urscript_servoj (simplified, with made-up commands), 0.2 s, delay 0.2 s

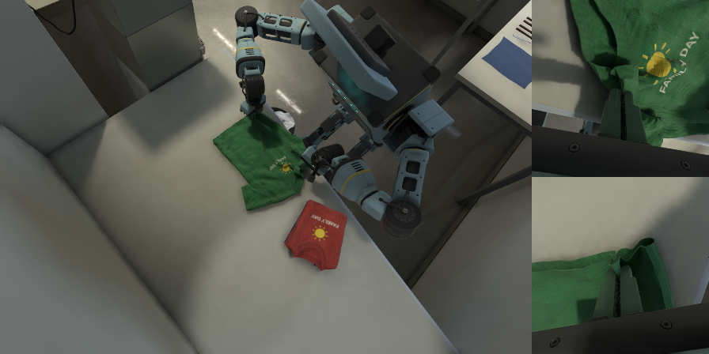R joints 109 59 -88 127 78 -87 -36, 412 -250 15, 0 -1 -100, -97 -24 0, 3. L joints 131 40 -112 137 72 -56 -60, 371 77 42, 11 -34 -93, 31 -88 36, 2. Torso joints 313. Base. Camera 855 373 1117, -28 -29 -92, -83 55 8
right: servoj([1.9062, 1.0290, -1.5373, 2.2176, 1.3570, -1.5141, -0.6203])
right: rq_move(247)
left: servoj([2.2918, 0.6971, -1.9467, 2.3840, 1.2545, -0.9691, -1.0455])
left: rq_move(249)
set_torso([0.313])
set_base([0.000, 0.000, 0.0000])

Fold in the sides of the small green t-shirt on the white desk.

right: servoj([1.9623, 1.0455, -1.5286, 2.2218, 1.4181, -1.5366, -0.5701])
right: rq_move(255)
left: servoj([2.3423, 0.7987, -1.9459, 2.4428, 1.2467, -0.8741, -1.1954])
left: rq_move(253)
set_base([0.000, 0.000, -0.0001])
